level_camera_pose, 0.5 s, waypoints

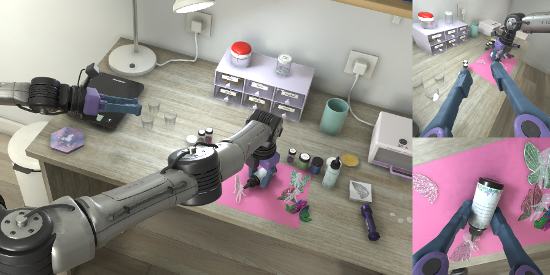R 215 1034 873, 9 99 7, 66 0 -75, 26. L -122 845 922, 95 27 18, 29 -42 -86, 34. Camera 1053, 5 71 70, 100 -7 0
R554758468509599507566500425026 L469711481595527518529458414034

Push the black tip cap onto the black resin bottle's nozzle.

R554758468509599507566500425052
